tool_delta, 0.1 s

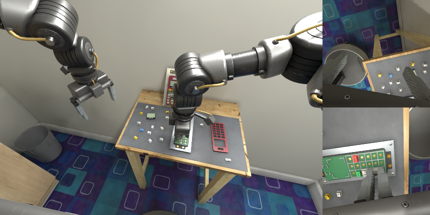R 73 489 307, 0 100 0, -13 0 -99, 8. L -224 389 365, 0 100 0, 64 0 77, 110. Base. Camera 541, 0 73 68, 100 0 0

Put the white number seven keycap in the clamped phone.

R493500504501500510498 L500500500 B500500500
